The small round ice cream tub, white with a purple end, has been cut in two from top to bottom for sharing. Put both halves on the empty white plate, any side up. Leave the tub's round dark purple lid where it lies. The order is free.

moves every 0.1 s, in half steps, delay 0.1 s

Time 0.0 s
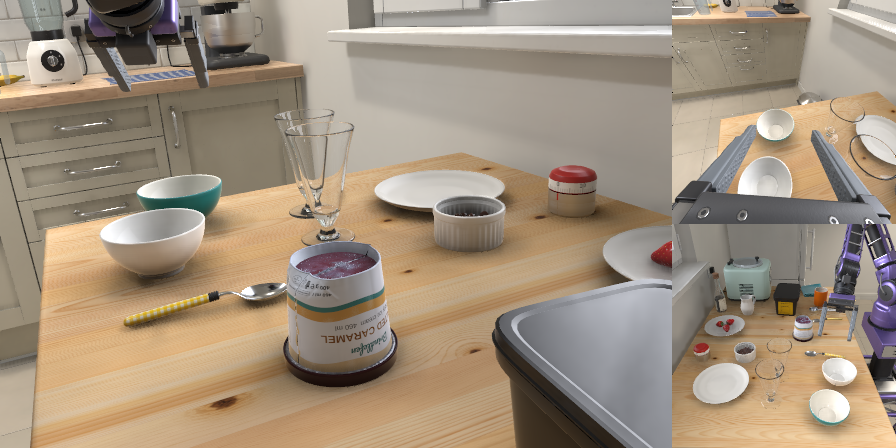C521 R447519431491557581600503509080e458442301

hold
R503500499
R510498498500504500500
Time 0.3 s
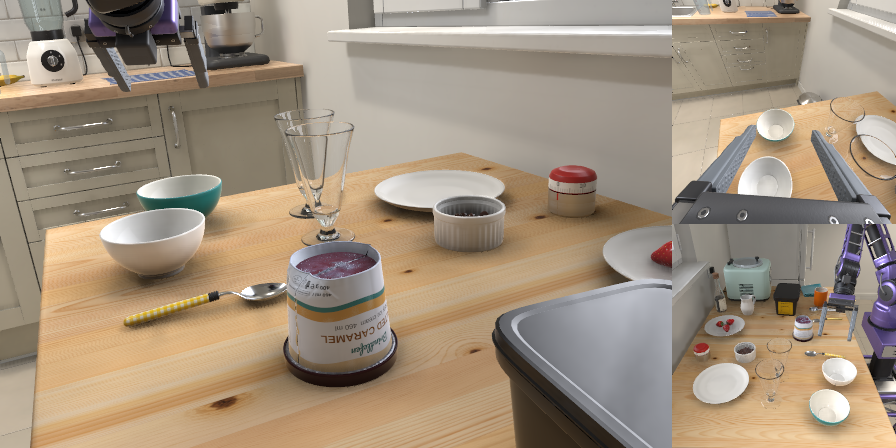C521 R447519431491557581600503509080e458442301

R522496495503508499500
R536494488503512499500
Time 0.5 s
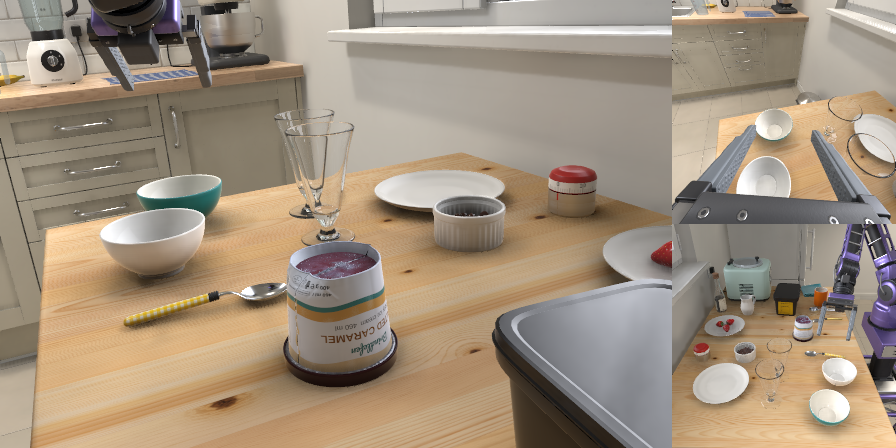C521 R449519431492557582600503507080e457442301

R550492481503518499500
R561490478503522499500
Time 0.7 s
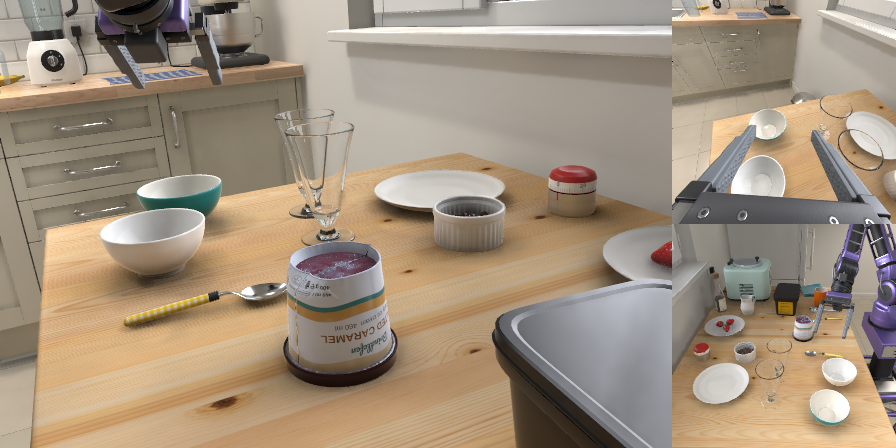C521 R454518429497556583600503502080e454441300

R565492473503524499500e444474492
R572494463502526501500e437474497
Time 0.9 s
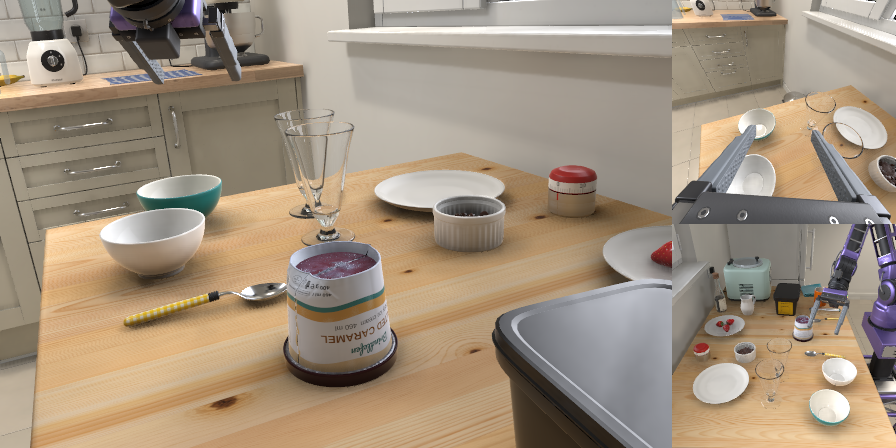C521 R460517427504555583600503493080e449438298

R571498456500526500500e429470505
R571502451499526502500e429470516
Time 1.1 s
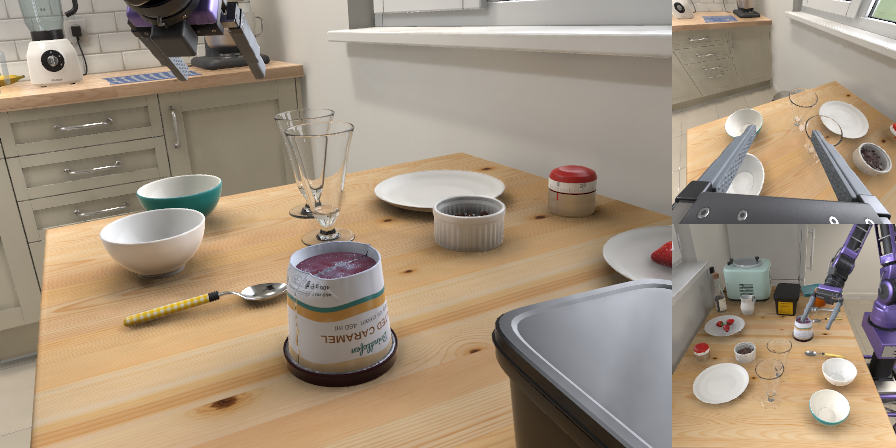C521 R466517424510555583599503486080e443436298

R569508446498526504500e431470525
R563514441497526507500e435474531
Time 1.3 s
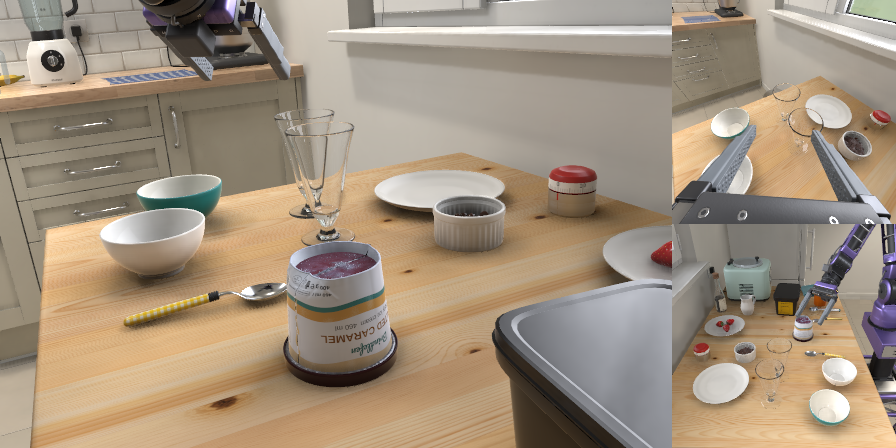C521 R476517417519555581597504474080e435433299

R556520440494526508500e444478536
R547524440493524510500e454482538
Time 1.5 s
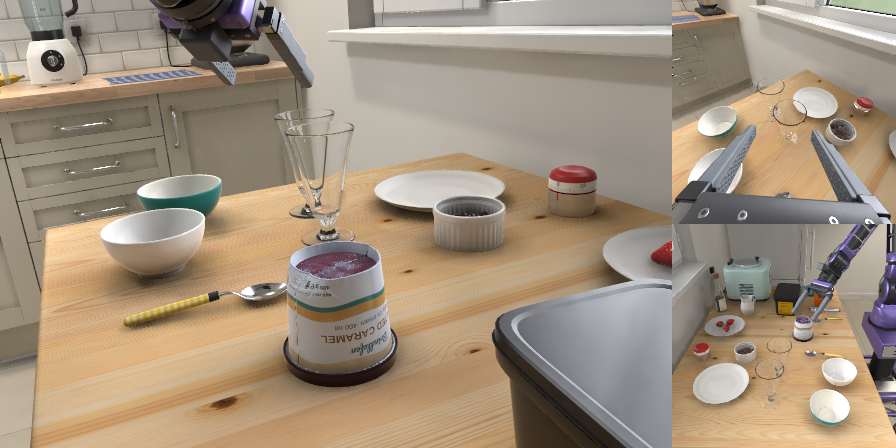C521 R482519410525557578593506465080e428430302

R540526442495522511500e462486540
R532526444494520513500e472490538
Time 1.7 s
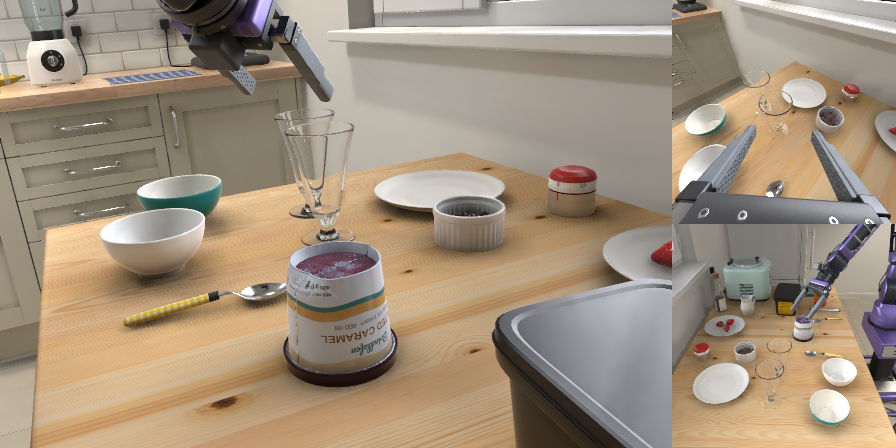C521 R487522404530560574590509457080e423428306

R527526451492516512500e480492533
R519522458494514508500e487494529
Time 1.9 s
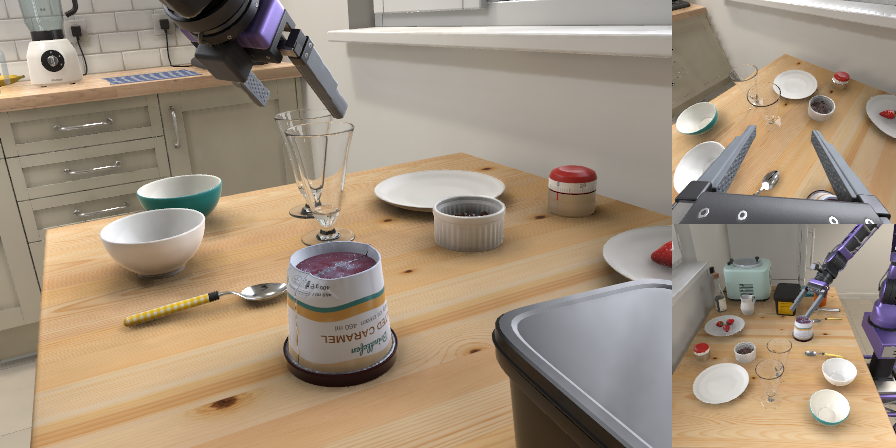C521 R491525398532563571586512451080e420427310

R512518470497510507500
R507512481497506505500
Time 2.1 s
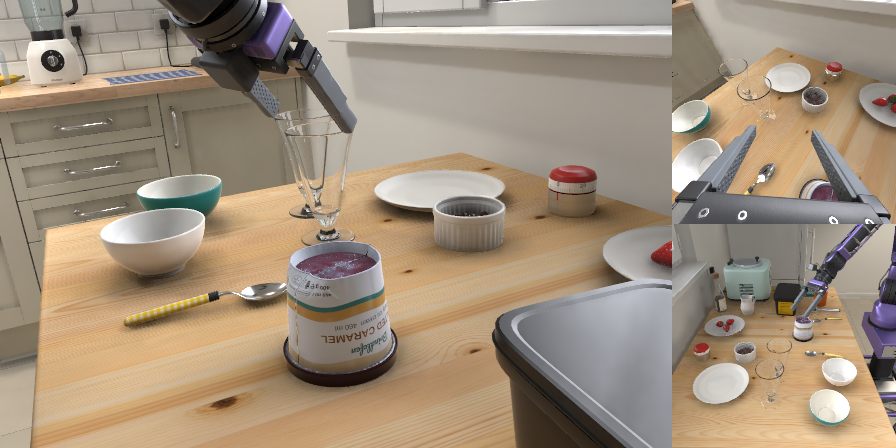C521 R492527394533566568583514446080e418426313

R504506491
R502502496500502500500
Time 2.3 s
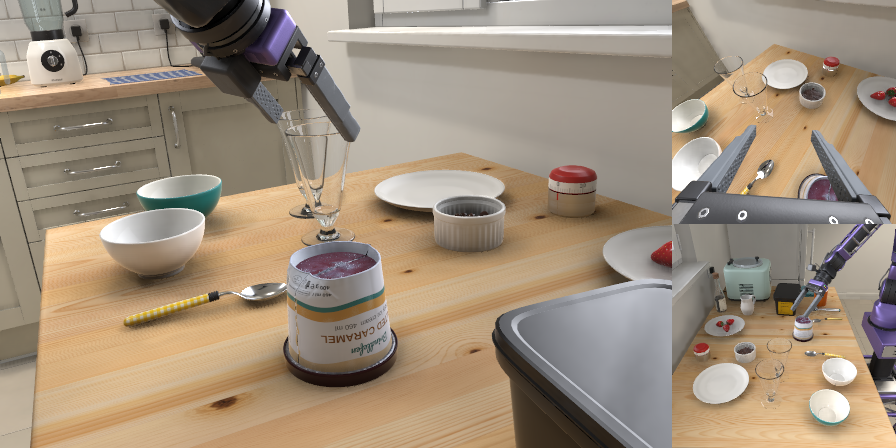C521 R493528392533567567582515445080e418426315

hold
hold
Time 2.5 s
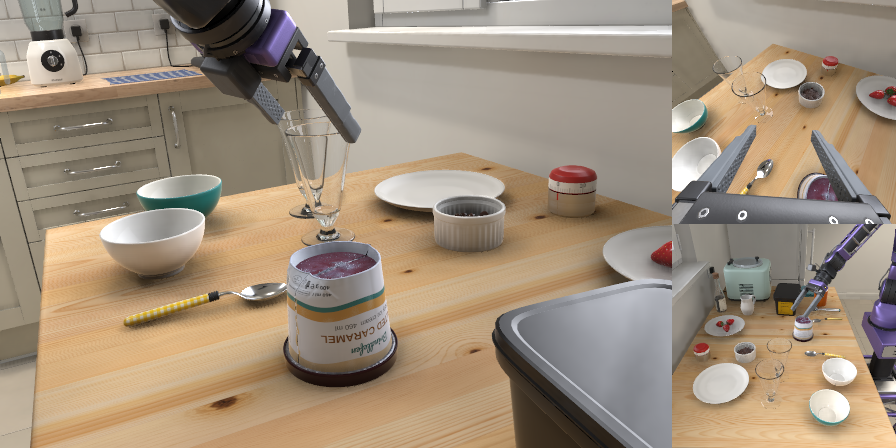C521 R493528392533567567582515444080e418426315

hold
R503498499
R506496496499502497500
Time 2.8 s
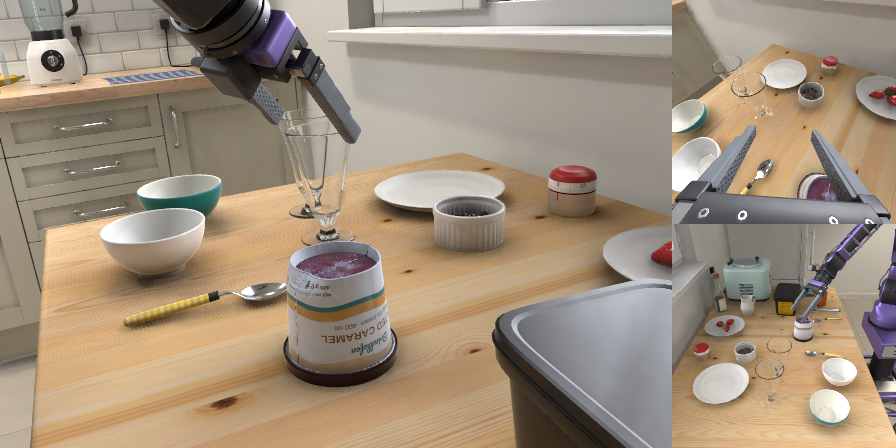C521 R493528392533567567582515444080e418426315

R512492488499502493500
R521486479500504491500e502508457
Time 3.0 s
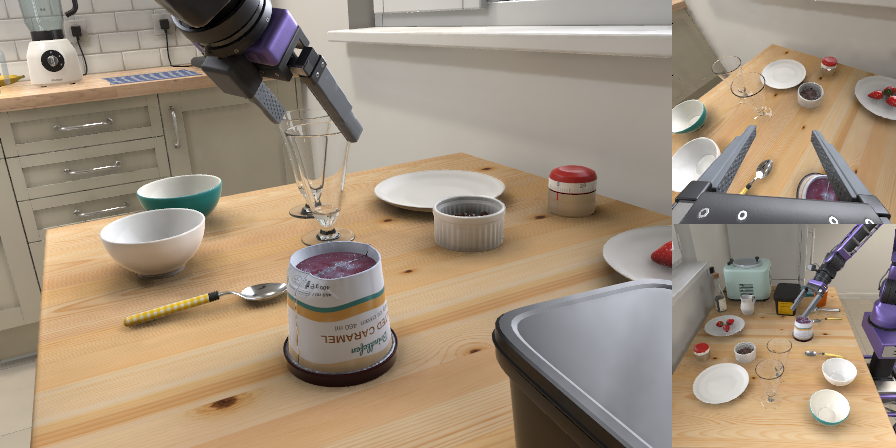C521 R494528392534567566582514444080e418426314

R528484469499506488500e506512439
R532484460498506486500e509518429
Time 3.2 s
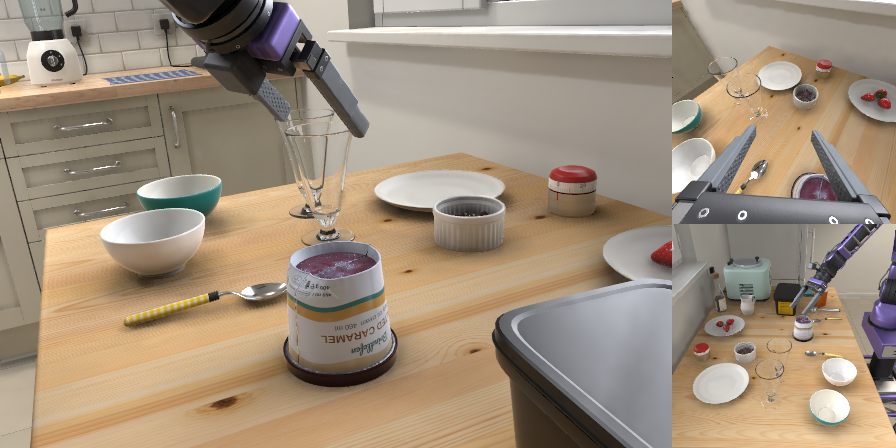C521 R496527389537565566581511443080e418426310

R533488452496508485500e511524419
R534496445495510487500e514532412
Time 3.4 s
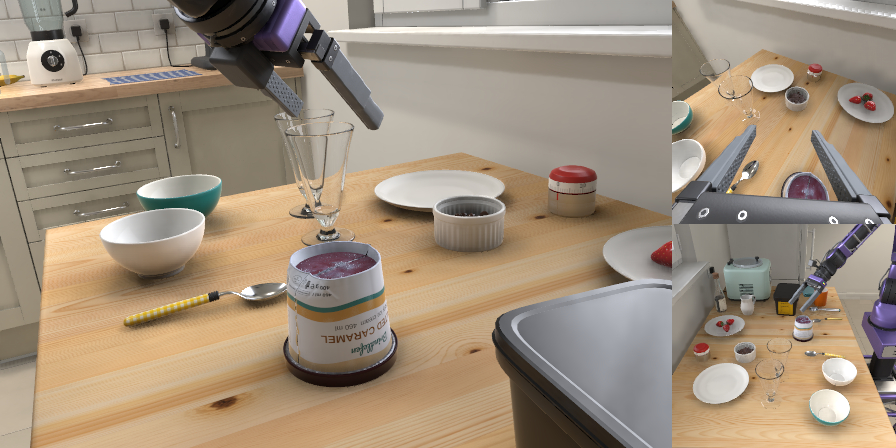C521 R499525385542564564580507441080e419428303

R530506441493508490500e517540406
R521518439491508496500e521548406
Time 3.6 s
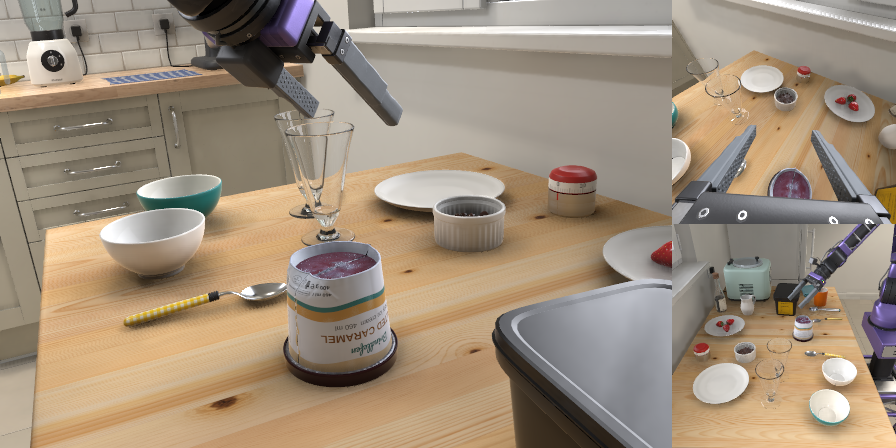C521 R503524379548562562578502438080e420431293

R515528439489506499500e522556409
R508536444488504503500e525560417
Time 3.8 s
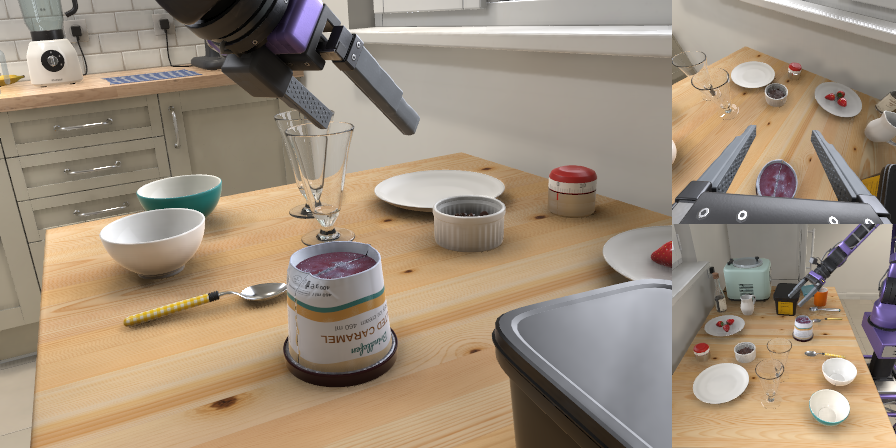C521 R506526373551563558577498436080e423437283

R499546451487500505500e526562424
R491550458488498508500e527562433
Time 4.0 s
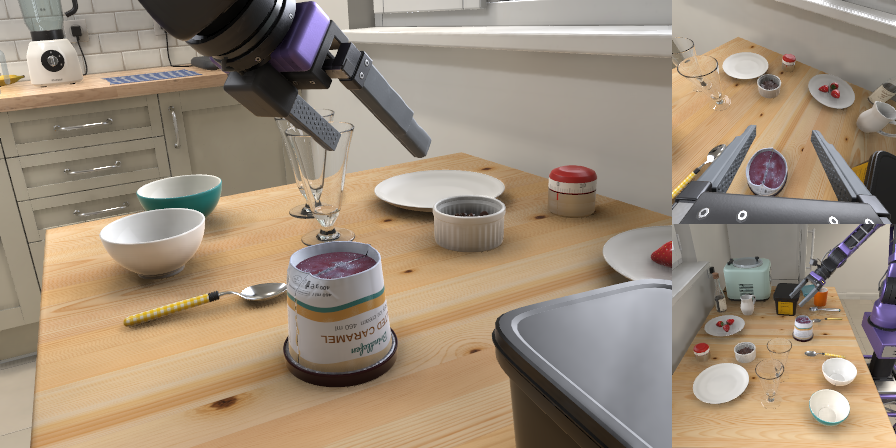C521 R507530366551566555576496435080e425443273

R486548467489496510500e523558445
R482544476489494510500e522552457
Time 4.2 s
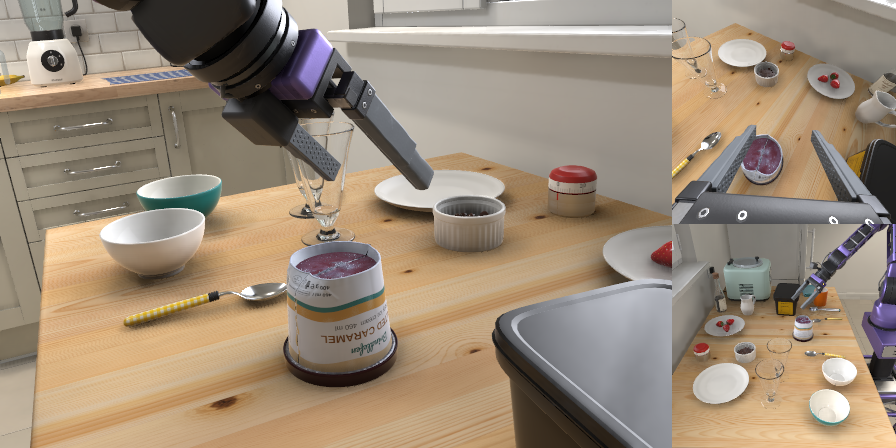C521 R506535361549570552576495435080e428450266

R483536483491494509500e518542466
R486528487495496506500e513532477
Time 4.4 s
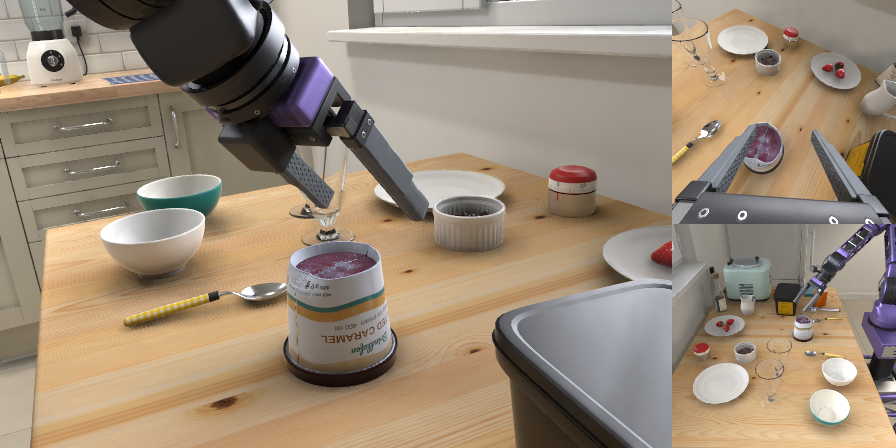C521 R504540359545574550578495437080e431456261

R492516494497498503500e509518486
Re504506495
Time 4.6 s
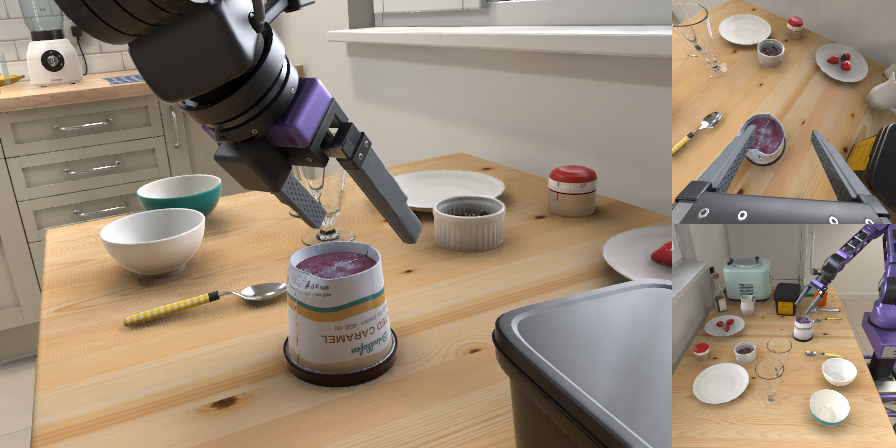C521 R503543357542576550579496439080e432460258

hold
R500500500
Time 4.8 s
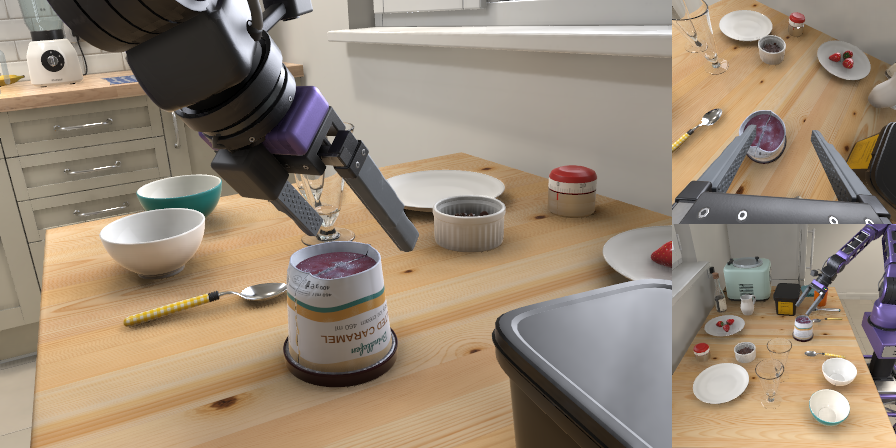C521 R502544357542576549579496439080e433461257

hold
R500502500500498500460
R505514503501496503460
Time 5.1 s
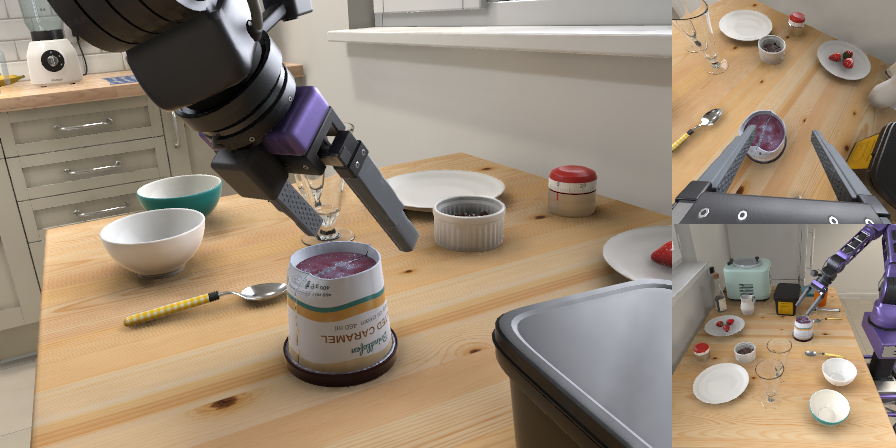C521 R502544357542576549579496439080e432460257

R512528508501494503460
R513532510500494500460
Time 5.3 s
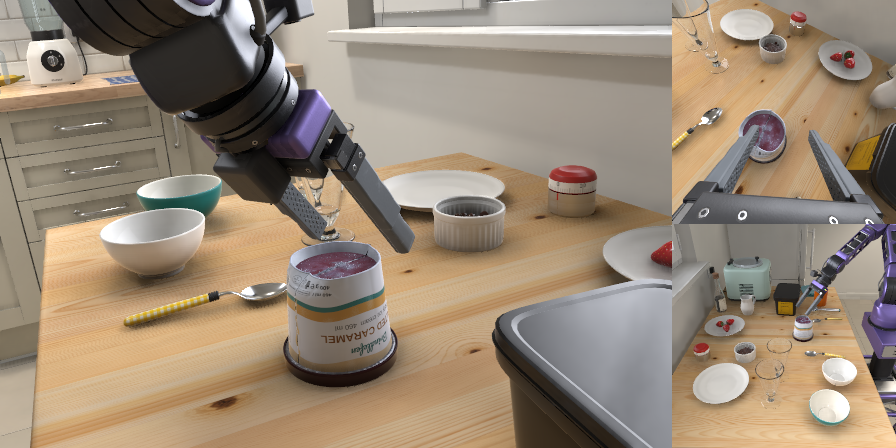C521 R503545357541577550580496440065e434462257

R509528509500498500464
R505522504500500500500
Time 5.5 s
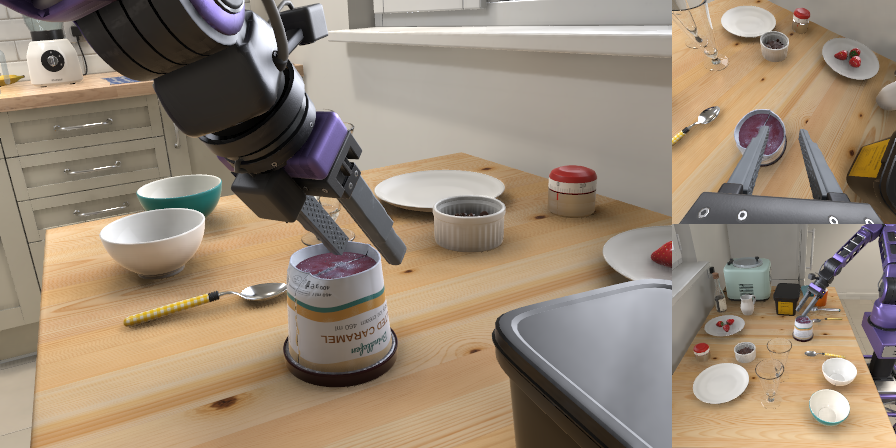C521 R504549358539577551582497442036e438463258

R503516503
R501510503
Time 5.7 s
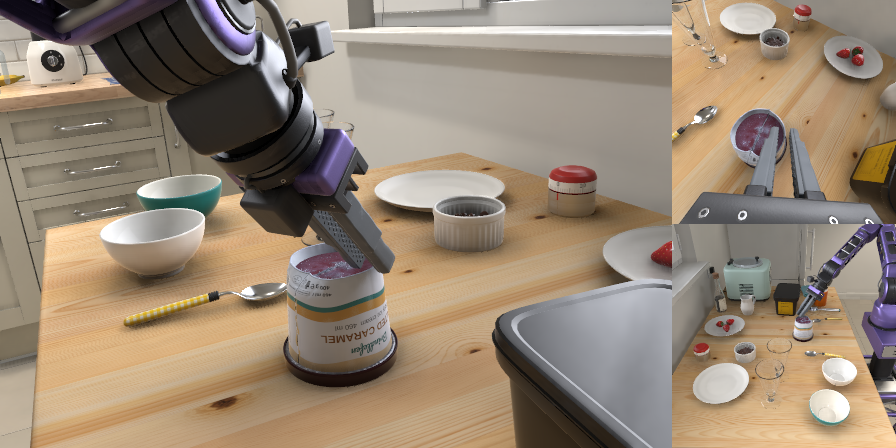C521 R505551359539577551582497442015e440463259

hold
hold
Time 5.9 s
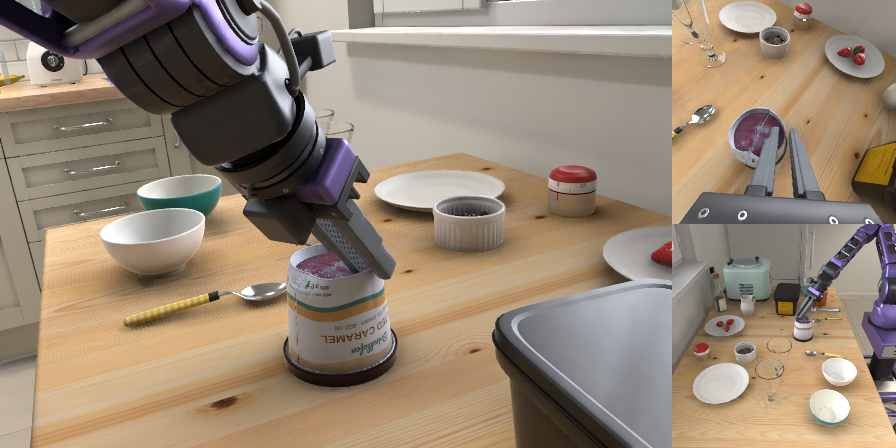C521 R505552359539577551582497442015e441463259

R500502500500500500495
hold
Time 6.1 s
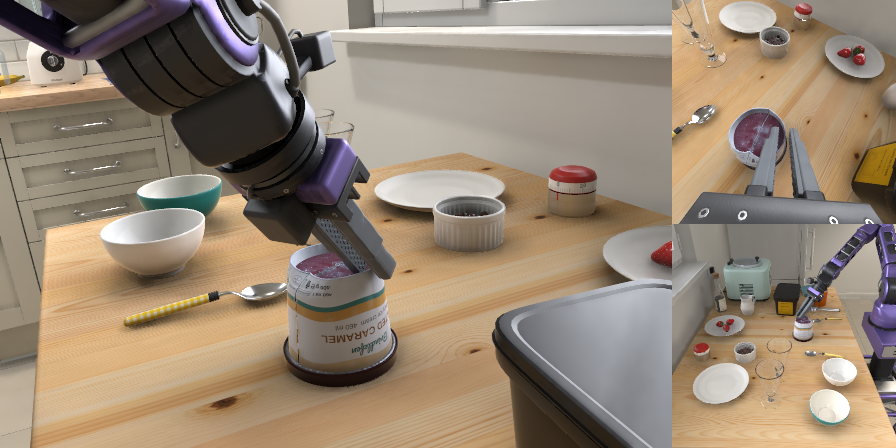C521 R505552359539577551582497442015e441463259

R500502500500500500495
R500500500500500500497
